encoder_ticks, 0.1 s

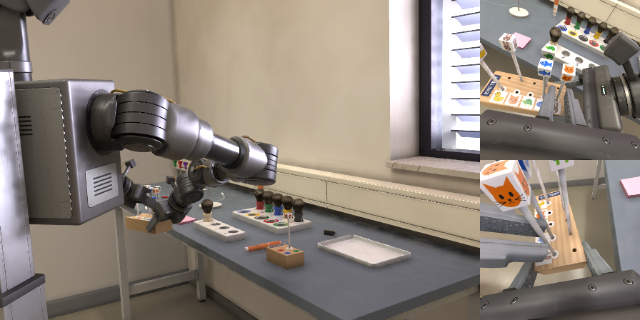R joints 67 29 -87 89 -31 -10 -108, 617 -32 73, 35 67 -65, 88 -47 0, 70. L joints 51 16 -63 104 -38 -62 -92, 604 -26 139, 71 -41 -57, -47 -88 4, 17. Torso joints 689. Camera -829 -696 478, 96 26 -13, 25 -97 -5
2809,2376,1063,3058,1690,1936,820,70,2632,2235,1330,3235,1614,1346,1005,17,689

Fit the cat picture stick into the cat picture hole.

2807,2378,1064,3061,1695,1936,818,60,2636,2234,1315,3217,1647,1358,984,17,689
